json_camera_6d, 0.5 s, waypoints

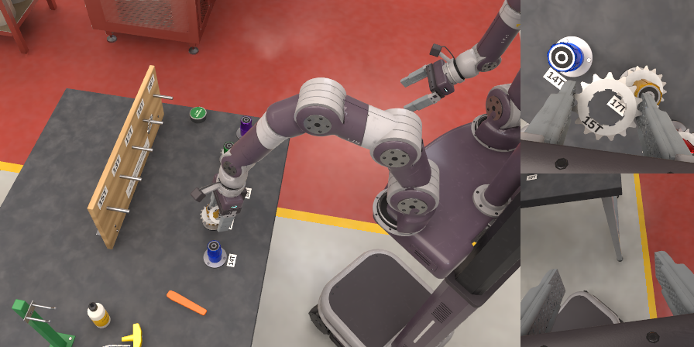R 422 -225 1432, -73 36 58, 7 -81 58, 94. L -107 110 1307, -26 62 74, -33 -77 54, 63. Base. Camera 1252, 3 -57 -82
{"right": {"position": [0.422, -0.225, 1.432], "rotation": [-0.681, -0.468, -0.562, 0.073, -0.808, 0.584], "gripper": 0.094}, "left": {"position": [-0.107, 0.110, 1.307], "rotation": [-0.907, 0.109, -0.407, -0.334, -0.774, 0.538], "gripper": 0.063}, "base": [0.000, 0.000, 0.000]}

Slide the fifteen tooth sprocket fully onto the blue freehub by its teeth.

{"right": {"position": [0.422, -0.224, 1.432], "rotation": [-0.681, -0.468, -0.563, 0.074, -0.809, 0.584], "gripper": 0.094}, "left": {"position": [-0.119, 0.179, 1.292], "rotation": [-0.907, 0.111, -0.405, -0.335, -0.773, 0.539], "gripper": 0.053}, "base": [0.000, 0.000, 0.000]}
